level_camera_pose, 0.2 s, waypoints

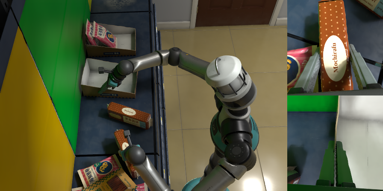R -254 1387 1026, -59 81 5, 8 0 100, 3. L -117 1377 694, -23 82 52, 91 -1 41, 49. Camera 2643, -2 81 58, 100 3 0
R436847506441581505508500600003 L471844424477582552591499541049

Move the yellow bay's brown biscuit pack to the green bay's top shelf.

R438847506442581512521500598004 L465840430472582550587499549044
